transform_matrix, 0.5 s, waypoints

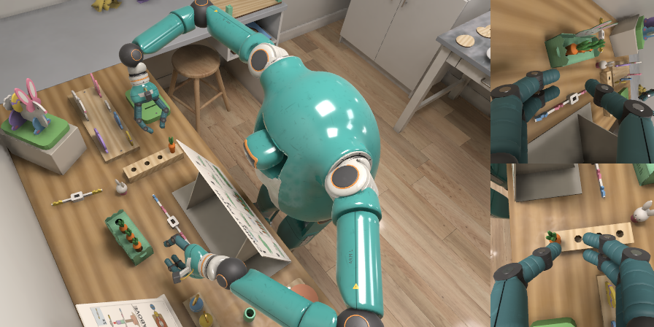R 396 -293 958, -7 55 -83, 99 14 1, 26, tips 0 -22 146, 12 21 147, -12 21 147. L 470 139 933, 48 -66 -58, -4 -67 74, 30, tips 0 24 146, 12 -23 146, -12 -23 146. Base. Camera 496 543 1899, -28 -51 -81, -92 38 7
right matrix: -0.119 0.990 -0.071 0.396 0.826 0.139 0.547 -0.293 0.552 0.006 -0.834 0.958; gripper: 0.026; thumb: 0.000 -0.022 0.146; index: 0.012 0.021 0.147; middle: -0.012 0.021 0.147
left matrix: 0.877 -0.037 0.480 0.470 0.334 -0.671 -0.662 0.139 0.346 0.741 -0.575 0.933; gripper: 0.030; thumb: 0.000 0.024 0.146; index: 0.012 -0.023 0.146; middle: -0.012 -0.023 0.146
base: 0.000 0.000 0.000

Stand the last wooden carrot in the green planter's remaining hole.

right matrix: -0.130 0.988 -0.086 0.364 0.820 0.155 0.550 -0.303 0.557 0.001 -0.831 0.935
left matrix: 0.880 -0.030 0.473 0.470 0.332 -0.675 -0.659 0.139 0.339 0.737 -0.584 0.933; gripper: 0.031; thumb: 0.000 0.025 0.145; index: 0.012 -0.022 0.146; middle: -0.012 -0.022 0.147
